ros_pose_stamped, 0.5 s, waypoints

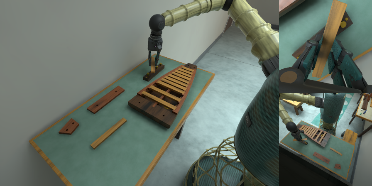R 654 -365 96, 3 1 -100, 97 24 3, 23. Base. Camera 492 467 587, 22 -71 -67, -96 -29 0
pose: {position: {x: 0.6541, y: -0.3648, z: 0.0957}, orientation: {x: 0.617, y: 0.787, z: 0.012, w: 0.010}}
gripper: {position: 0.0234}
base: {forward: 0.0000, left: 0.0000, turn_left: 0.000}

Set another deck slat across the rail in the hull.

pose: {position: {x: 0.5747, y: -0.2452, z: 0.1078}, orientation: {x: 0.355, y: 0.935, z: 0.016, w: 0.003}}
gripper: {position: 0.0000}
base: {forward: 0.0001, left: 0.0001, turn_left: 0.000}
